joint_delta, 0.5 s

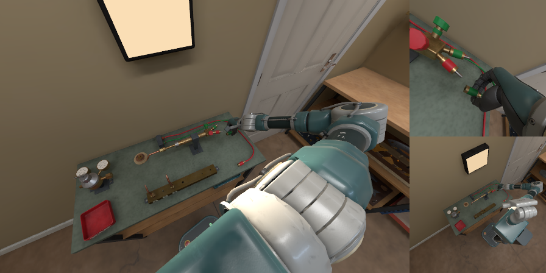R joints -4 81 -35 99 27 -30 71, 425 -464 86, 0 0 -100, 95 -31 0, 12, tips 16 32 124, 23 60 125, 6 59 124, -10 41 57, -21 41 52. Torso joints 880. Base. Head -35 55. Camera 111 -48 751, 47 -33 -82, -57 -82 0

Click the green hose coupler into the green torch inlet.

R689449453415777483104488t501517494i499491497m500493497r500501499l500500500 B500500500
